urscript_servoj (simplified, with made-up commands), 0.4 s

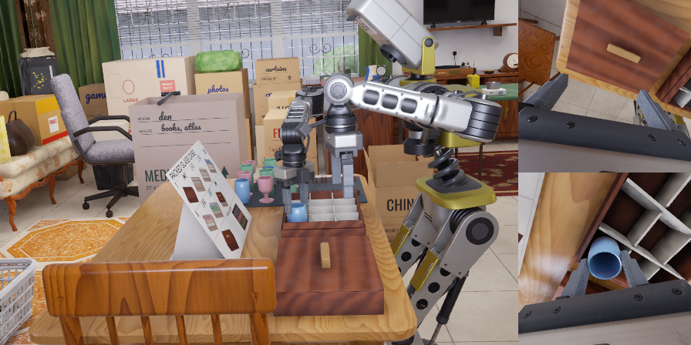R joints 90 -12 -100 63 -85 82 -50, 432 125 863, 0 0 -100, -82 -57 0, 50. L joints 121 82 -105 97 -84 105 -166, 377 460 1012, 0 0 -100, -3 -100 0, 110. Torso joints 362. Base. Camera 642 1634 1354, -7 -97 -25, -99 9 -6
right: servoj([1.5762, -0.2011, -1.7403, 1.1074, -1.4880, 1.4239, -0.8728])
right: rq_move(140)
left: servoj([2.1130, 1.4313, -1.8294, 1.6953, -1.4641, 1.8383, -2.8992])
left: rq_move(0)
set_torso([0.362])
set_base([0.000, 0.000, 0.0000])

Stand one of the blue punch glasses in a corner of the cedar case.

right: servoj([1.5377, -0.2069, -1.7668, 1.0928, -1.5111, 1.3904, -0.8771])
right: rq_move(80)
